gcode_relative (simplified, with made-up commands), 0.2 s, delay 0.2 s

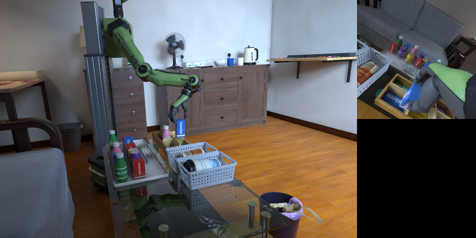R 410 -475 587, 6 -8 -100, -95 -31 -3, 42, tips 15 17 124, 24 74 125, 7 74 125, -11 43 56. Base. Camera 366 -1726 903, 3 97 -24, 100 -4 -4

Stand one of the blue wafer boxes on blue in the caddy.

G91 G1 X-1.3 Y-1.9 Z-24.3 A0.8 B-1.2 C0.1 S26.9
